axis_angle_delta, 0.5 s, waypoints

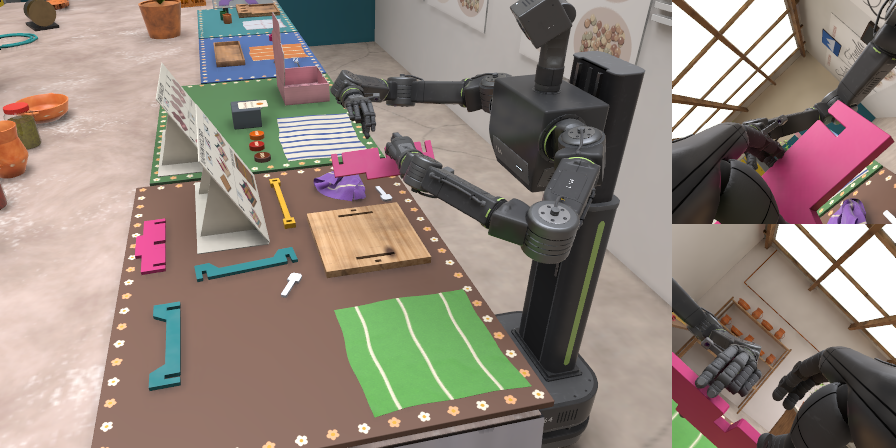R 497 -59 293, -1 70 -71, 1 71 70, 30, tips 13 18 104, 20 60 105, 5 61 105, -8 33 55, -18 33 50. L 434 8 239, 0 -71 -70, -1 70 -71, 72, tips 13 3 104, 20 -81 105, 5 -82 105, -9 -36 47, -18 -35 43. Base. Camera 856 1254 851, -17 -84 -52, -98 21 -2

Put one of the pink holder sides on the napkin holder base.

right position: 0.1 3.4 -4.1; rotation: 0.17 0.72 -0.67 3.3; gripper: 2.3; thumb: 0.0 0.3 0.0; index: 0.0 -0.2 0.0; middle: 0.0 -0.2 0.0; ring: 0.0 0.1 0.0; little: 0.0 -0.1 0.0
left position: 0.0 0.0 0.0; gripper: 5.8; thumb: 0.1 -3.2 -0.1; index: -0.1 1.6 0.1; middle: 0.0 1.6 -0.1; ring: 0.0 0.0 0.0; little: 0.0 0.0 0.0
base: 0.0 0.0 0.0
